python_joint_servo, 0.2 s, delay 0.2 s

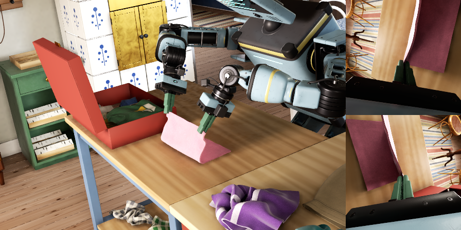R joints 136 33 -96 102 79 -58 -21, 609 -54 120, 46 37 -81, 87 0 49, 2. L joints 121 46 -77 108 74 -73 -32, 603 165 114, 47 -26 -84, -87 0 -49, 3. Torso joints 284. Base. Camera 1375 1458 791, -43 -82 -38, -86 50 -11
right.servo_j([2.371, 0.569, -1.674, 1.781, 1.378, -1.011, -0.363])
right.gripper.move(0.002)
left.servo_j([2.119, 0.804, -1.346, 1.881, 1.286, -1.276, -0.550])
left.gripper.move(0.003)
torso.move(0.284)
base.move(0.000, 0.000, 0.000)

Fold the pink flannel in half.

right.servo_j([2.340, 0.638, -1.715, 2.003, 1.056, -0.985, -0.136])
right.gripper.move(0.000)
left.servo_j([2.054, 0.889, -1.367, 2.115, 1.041, -1.213, -0.385])
left.gripper.move(0.001)
